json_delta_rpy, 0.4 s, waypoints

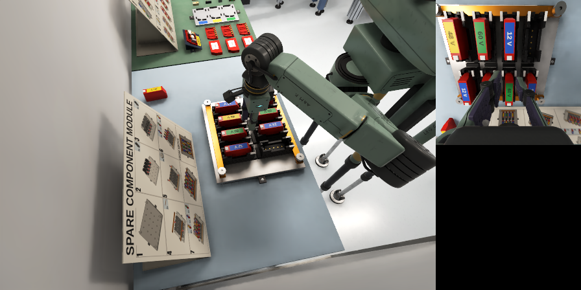R 558 57 1000, 0 0 -100, 0 100 0, 29. Base. Camera 726 454 1596, -8 -48 -87, -98 19 -2

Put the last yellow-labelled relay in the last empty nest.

{"arm": {"position": {"x": 73.9, "y": -67.4, "z": -6.2}, "rotation": {"roll": -0.1, "pitch": -0.1, "yaw": 0.7}, "grip": 0.29}, "base": {"forward": 0.4, "left": 0.0, "turn_left": 0.0}}
